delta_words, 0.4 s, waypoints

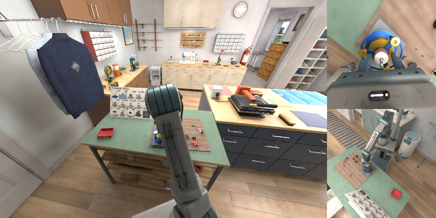R -6 588 575, -1 100 -1, 76 1 65, 56. Base. Camera 1540, 0 57 82, 100 0 0

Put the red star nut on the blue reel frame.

R up 3 close 3 B500500500
